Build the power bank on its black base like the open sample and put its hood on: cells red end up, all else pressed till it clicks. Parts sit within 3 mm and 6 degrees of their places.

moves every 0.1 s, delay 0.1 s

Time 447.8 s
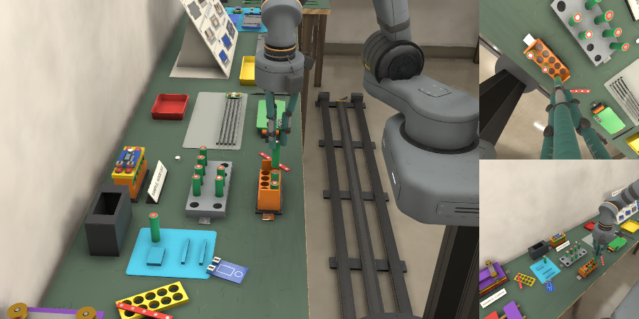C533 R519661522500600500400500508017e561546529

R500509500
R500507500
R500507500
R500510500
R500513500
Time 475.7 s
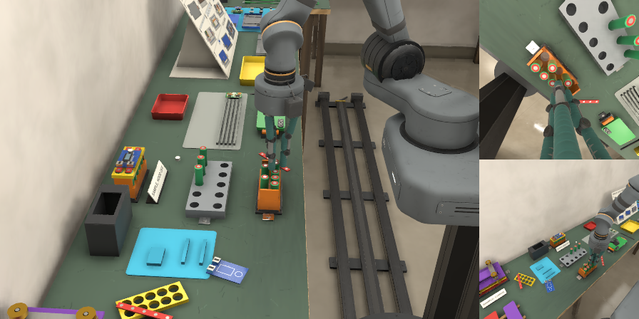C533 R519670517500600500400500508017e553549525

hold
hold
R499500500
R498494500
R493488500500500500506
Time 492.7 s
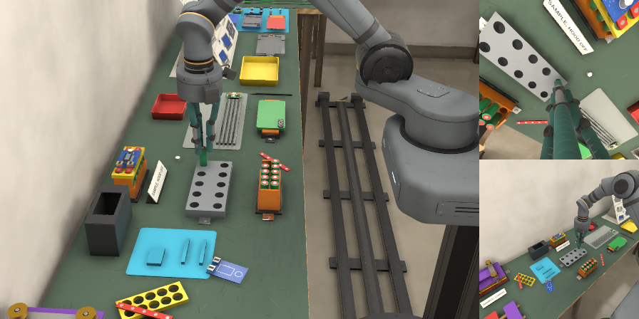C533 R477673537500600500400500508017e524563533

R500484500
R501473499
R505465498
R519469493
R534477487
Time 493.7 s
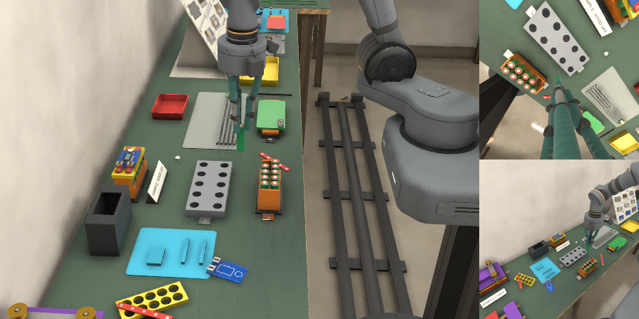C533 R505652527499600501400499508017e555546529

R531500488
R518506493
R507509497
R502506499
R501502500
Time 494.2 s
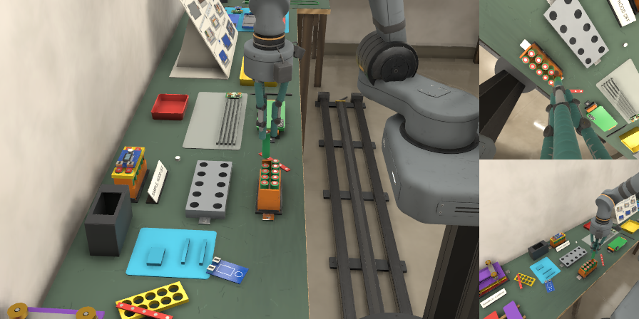C533 R514654523500600500400500508017e561545528

hold
hold
hold
R500503499
R500505499
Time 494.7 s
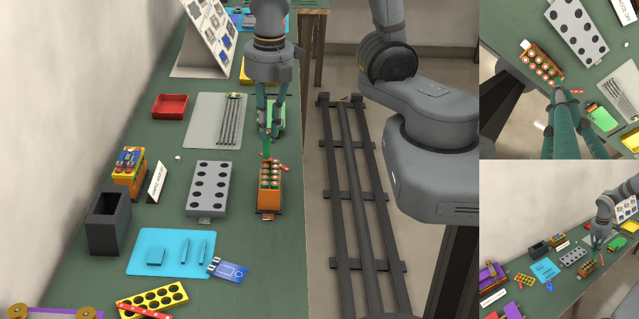C533 R514655523500600500400500508017e560545528

R499505499
R499505499
R500505499
R500505499
R500505500
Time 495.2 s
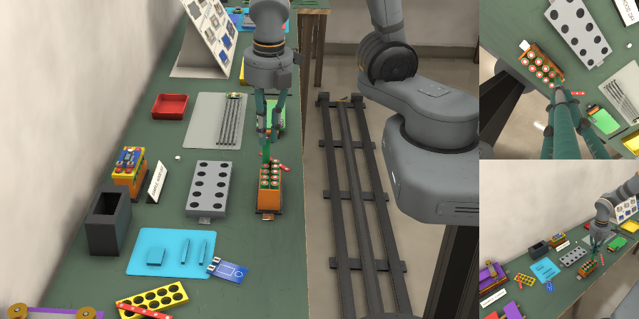C533 R514658523500600500400500508017e558545528

R500506500
R500506500
R501505500
R500505500
R500505500
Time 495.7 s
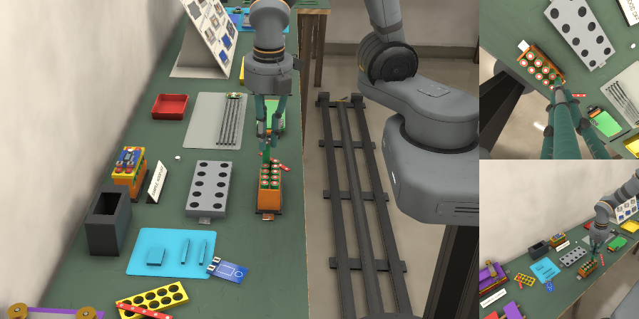C533 R514661523500600500400500508017e556546527

R500505500
R500505500
R500506500
R500506500
R500505500
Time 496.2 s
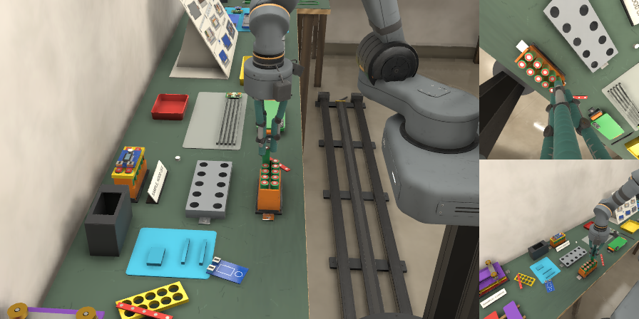C533 R514664523500600500400500508017e554547527

R500505500
R500505500
R500505500e499504502
R500506500
R500505501
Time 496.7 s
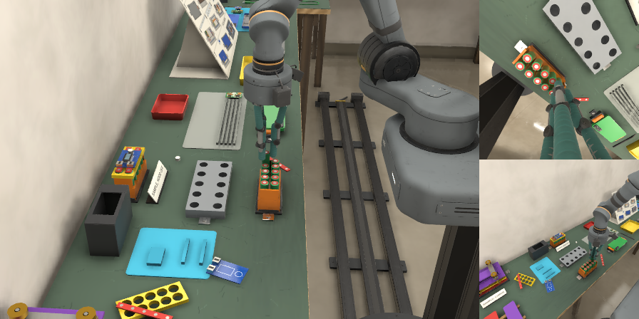C533 R514668523500600501400500508017e551549527

R500505500
R500506500
R500504500
hold
hold
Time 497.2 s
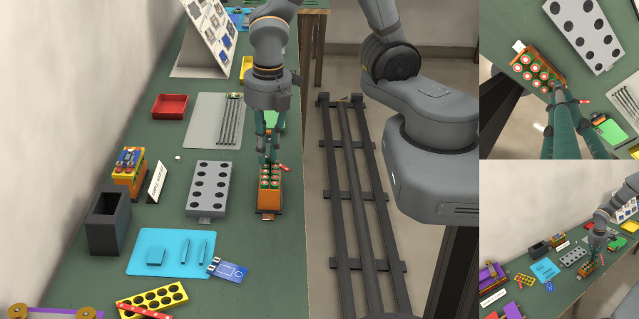C533 R514670523500600500400500508017e550549527

R500500500500500500510
R500500500500500500507
hold
hold
R500498500
R500491500
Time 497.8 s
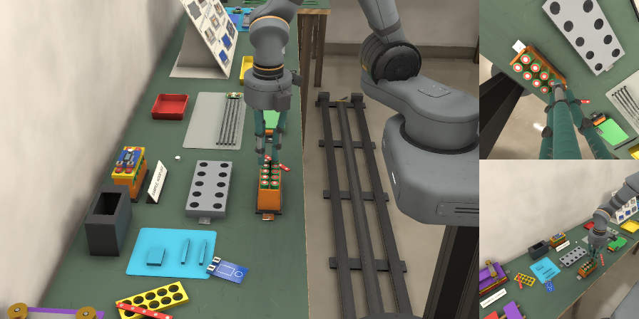C533 R514670523500600500400500508024e550549527

R498485496500499500511
R489487481500497500500
R480493466500496500500
R475500457500496500500
R474505455500496500500
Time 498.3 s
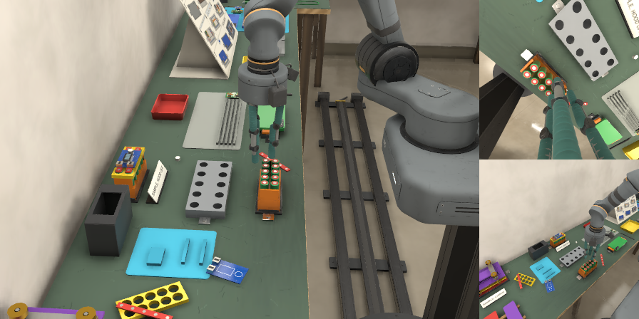C533 R508664513500600500400500504035e547549521

R474507455500496500500
R473507454499497500500
R474507454499497500500
R474506455499496501500
R474506455500496501500
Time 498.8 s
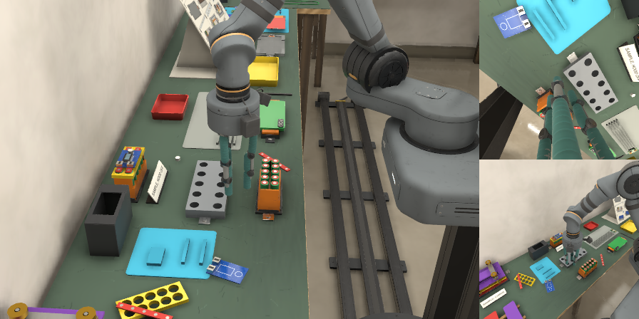C533 R495668490501600500400501498035e534554507

R473506455500496501500
R473507454499496501500
R474507455499497501500
R474506456499497501500
R473506455500496501500
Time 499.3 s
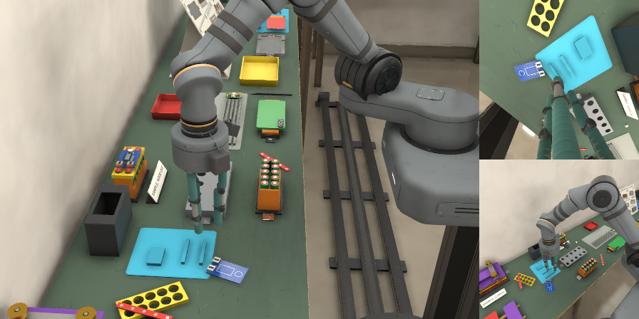C533 R480671465501600500400501491035e521563489

R473507455500496501500
R474507454499496501500
R474506454499496501500
R474506457499497501500
R477508461499497502500
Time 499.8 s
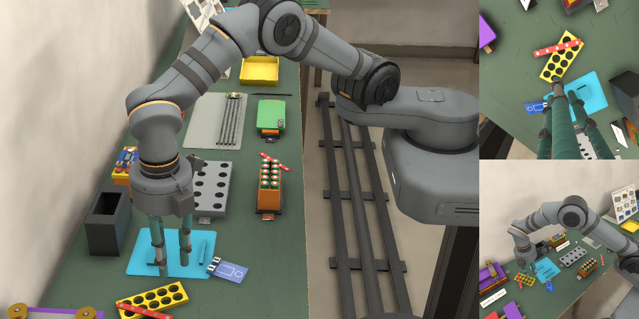C533 R466675439501600500401501483035e510577469

R481509469500497502500
R489510482
R495511493
R498506499499500501500
R499501500
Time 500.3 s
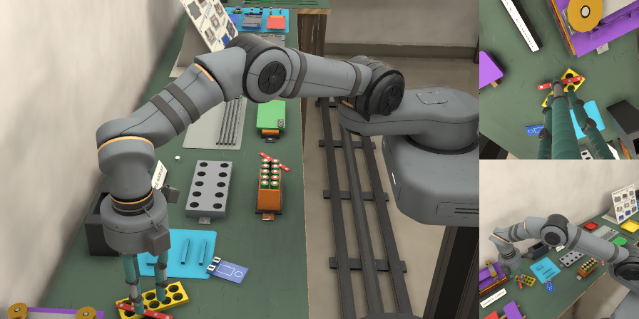C533 R458680426500600501402501480035e505589457

hold
hold
R499504500
R498508500
R498510500
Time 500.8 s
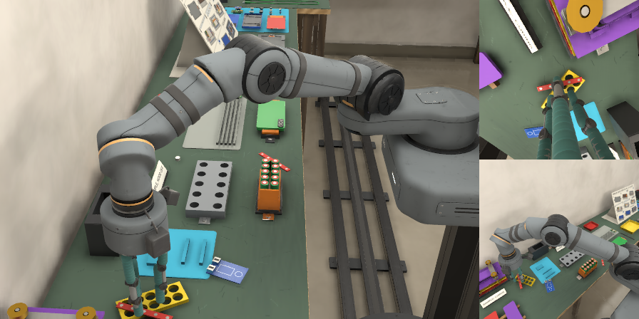C533 R458681426500600500402500480035e505589457

R499510500
R499508500
R500506500
R500503500
hold
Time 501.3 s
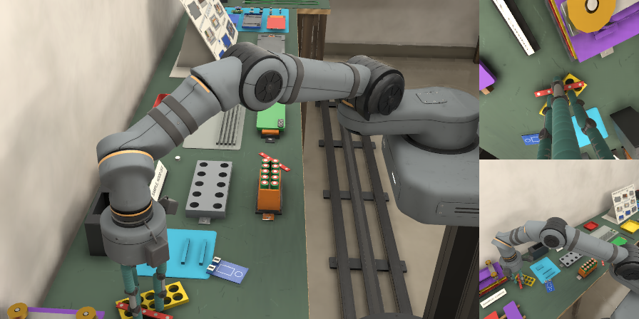C533 R457686426500600500402500480035e504592456

hold
R500502500500500500490
R500502500500500500490
R500502500500500500490
R500502500500500500468
hold
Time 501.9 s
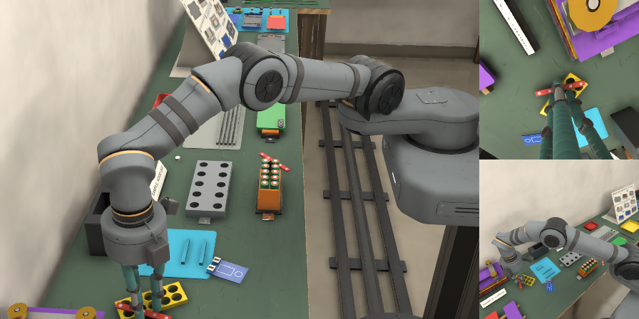C533 R457686426500600500402500480025e504592456

hold
hold
hold
hold
hold
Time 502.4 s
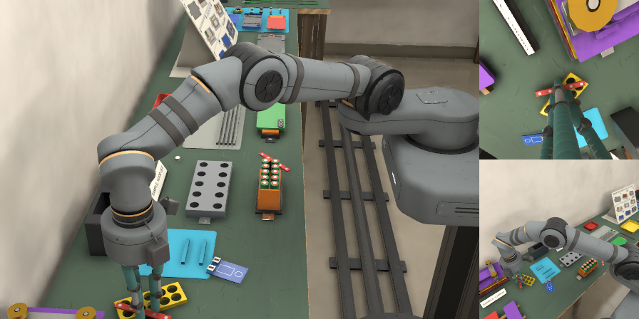C533 R457686426500600500402500480020e504592456

R500500500
R500494502
R501487507
R505487524
R508491541
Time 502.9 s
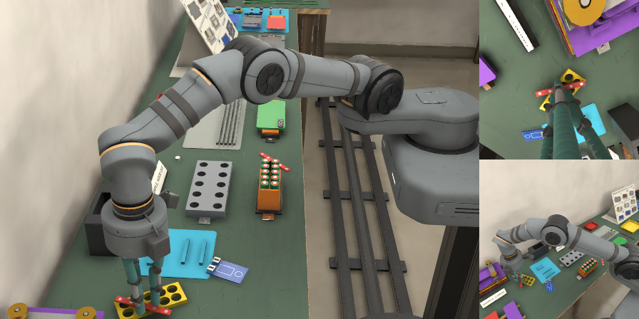C533 R458682428499600500402499480020e504590458

R509494551
R510495552e507480540
R510498545e506487535
R508501537
R504506523
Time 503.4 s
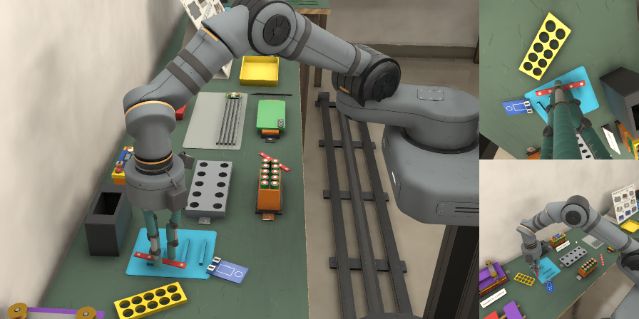C533 R463680456499600499402499480019e508577480

R501510509
R500507502
hold
hold
R502503499
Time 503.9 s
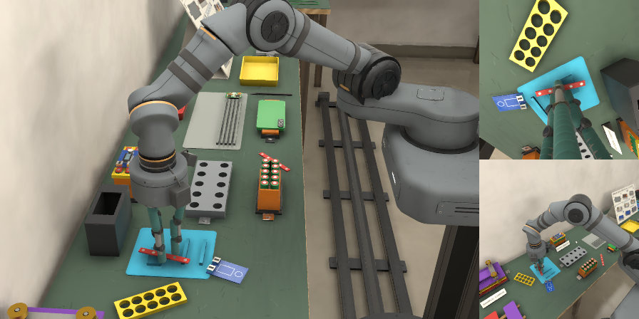C533 R463683458500600500402500480019e508577482

R503507499
R502507500
R500505500
hold
hold
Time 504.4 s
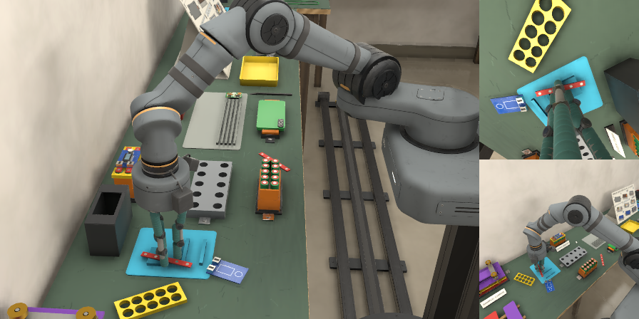C533 R464685458500600500402500480019e508578481

R500501500500500499511
hold
R500501500
hold
R500500500
R500494500500501500500
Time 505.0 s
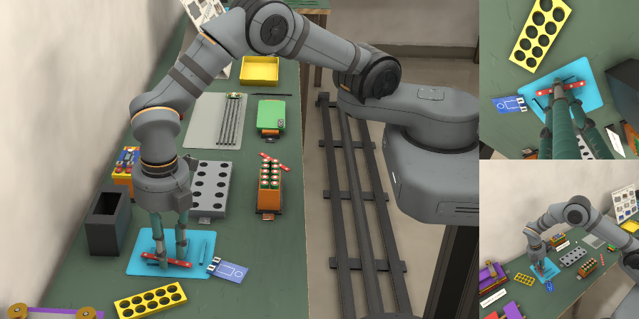C533 R464685458500600500402500480030e507579481

R499487497500503500540
R498486481500507500540
R496490463500511500540
R494494452501512500540
R494495451501512500540
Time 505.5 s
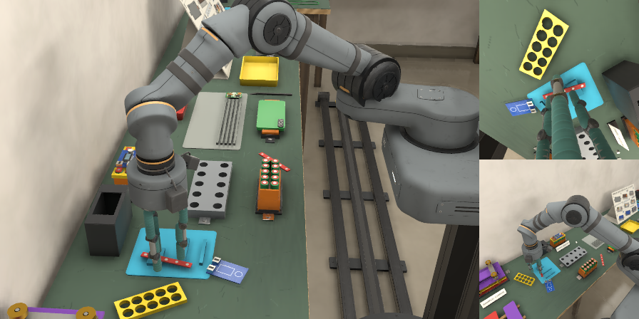C533 R463680450500600500400500490046e508578476

R495498458500511501532
R495501467500510501500
R497506480
R499509492
R499506499
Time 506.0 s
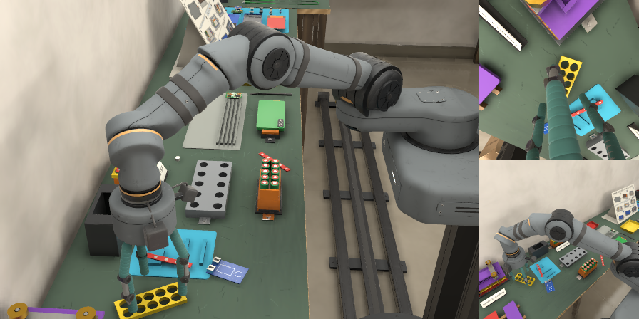C533 R461680429501600501400500509087e506586460

hold
hold
hold
R499505500499501500500
R497510500
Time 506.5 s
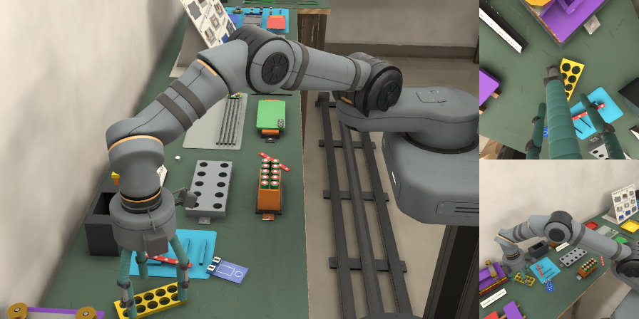C533 R461682429500600501400500508087e506586460

R497512500
R499511500
R500508500
R500505501500500500468
R500503500
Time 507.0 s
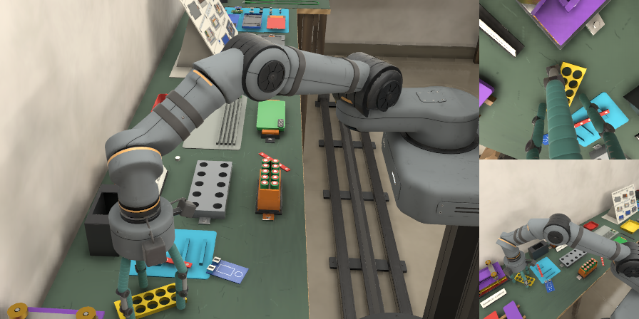C533 R460687429500600500400500509087e505590460

R500502500
hold
R500500500
hold
hold
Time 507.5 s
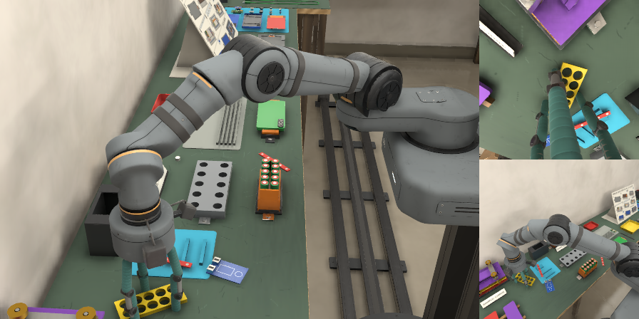C533 R460688429500600500400500509068e504590460

hold
R500499500500501500500
R501493501500504500500
R503486505500509500500
R512484519500517500500
